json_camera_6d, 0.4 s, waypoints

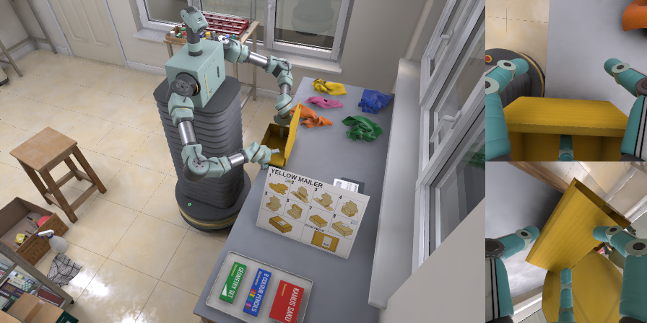R 129 -27 1609, 34 5 94, 17 -99 0, 78, tips 0 -47 147, 40 24 147, -41 24 147. L 244 -201 1843, 13 36 92, 96 -29 -2, 109, tips 0 62 147, 53 -31 146, -56 -33 147. Base. Camera 2036, -3 -67 -75
{"right": {"position": [0.129, -0.027, 1.609], "rotation": [-0.927, -0.156, 0.342, 0.165, -0.986, -0.003], "gripper": 0.078, "thumb": [0.000, -0.047, 0.147], "index": [0.040, 0.024, 0.147], "middle": [-0.041, 0.024, 0.147]}, "left": {"position": [0.244, -0.201, 1.843], "rotation": [-0.262, -0.887, 0.381, 0.956, -0.293, -0.024], "gripper": 0.109, "thumb": [0.000, 0.062, 0.147], "index": [0.053, -0.031, 0.146], "middle": [-0.056, -0.033, 0.147]}, "base": [0.000, 0.000, 0.000]}

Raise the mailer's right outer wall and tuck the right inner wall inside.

{"right": {"position": [0.152, -0.045, 1.644], "rotation": [-0.935, -0.177, 0.307, 0.223, -0.967, 0.120], "gripper": 0.079, "thumb": [0.000, -0.047, 0.147], "index": [0.041, 0.024, 0.147], "middle": [-0.041, 0.024, 0.147]}, "left": {"position": [0.244, -0.199, 1.850], "rotation": [-0.267, -0.896, 0.355, 0.954, -0.297, -0.034], "gripper": 0.111, "thumb": [0.000, 0.061, 0.147], "index": [0.053, -0.031, 0.146], "middle": [-0.058, -0.033, 0.146]}, "base": [0.000, 0.000, 0.000]}
